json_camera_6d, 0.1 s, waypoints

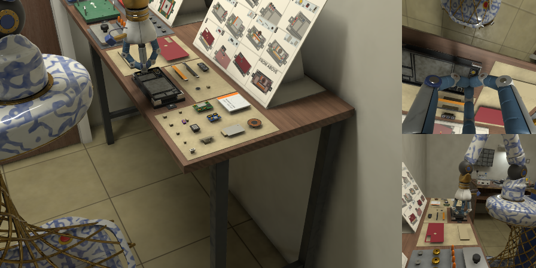R -158 -178 1247, 2 81 59, -21 -57 79, 0, tips 0 -7 133, 7 4 133, -7 4 133. Base. Camera 1436, -2 -80 -60
{"arm": {"position": [-0.158, -0.178, 1.247], "rotation": [-0.977, 0.141, -0.157, -0.210, -0.574, 0.791], "gripper": 0.000, "thumb": [0.000, -0.007, 0.133], "index": [0.007, 0.004, 0.133], "middle": [-0.007, 0.004, 0.133]}, "base": [0.000, 0.000, 0.000]}

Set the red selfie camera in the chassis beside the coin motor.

{"arm": {"position": [-0.161, -0.179, 1.253], "rotation": [-0.979, 0.135, -0.153, -0.203, -0.580, 0.789], "gripper": 0.000, "thumb": [0.000, 0.001, 0.127], "index": [-0.005, -0.003, 0.123], "middle": [0.005, -0.003, 0.124]}, "base": [0.001, -0.001, -0.001]}
